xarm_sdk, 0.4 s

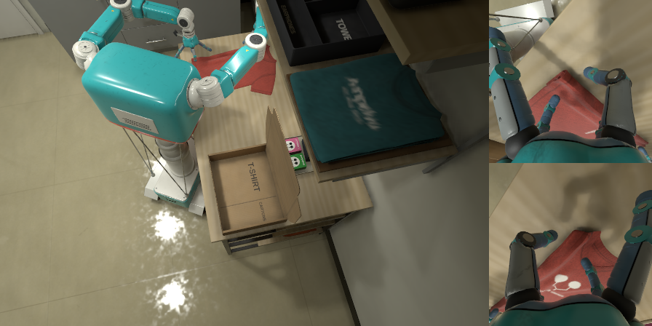R 638 -312 38, 0 -1 -100, -81 -59 1, 55, tips 0 -34 123, 96 0 108, 0 34 123, -96 0 109. L 420 -6 38, -8 -6 -99, 80 59 -10, 55, tips 0 34 123, 96 0 109, 0 -35 123, -93 0 112. Base. Camera -570 -633 1226, 37 13 -92, 33 -95 0
right.set_servo_cartesian([637.7, -312.0, 37.8, 179.6, -0.3, -54.0])
right.set_gripper_position(370)
right.move_thumb(0.0, -33.9, 122.8)
right.move_index(95.9, 0.0, 108.2)
right.move_middle(0.0, 34.5, 123.5)
right.move_ring(-96.1, 0.0, 108.7)
left.set_servo_cartesian([419.5, -5.7, 38.1, -174.0, 0.0, 126.2])
left.set_gripper_position(373)
left.move_thumb(0.0, 34.3, 122.8)
left.move_index(96.2, 0.0, 108.5)
left.move_middle(0.0, -34.5, 122.9)
left.move_ring(-92.6, 0.0, 111.7)
base.move(0.0, 0.0, 0.0)

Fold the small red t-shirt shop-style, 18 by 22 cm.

right.set_servo_cartesian([630.1, -317.4, 60.5, 179.5, -0.3, -54.0])
right.move_index(96.0, 0.0, 108.1)
right.move_middle(0.0, 34.6, 123.1)
right.move_ring(-95.5, 0.0, 108.8)
left.set_servo_cartesian([413.3, -11.4, 60.7, -174.1, -0.1, 126.3])
left.set_gripper_position(371)
left.move_thumb(0.0, 34.9, 122.8)
left.move_index(95.6, 0.0, 109.0)
left.move_middle(0.0, -34.2, 122.9)
left.move_ring(-94.8, 0.0, 109.6)
base.move(0.1, 0.0, 0.0)
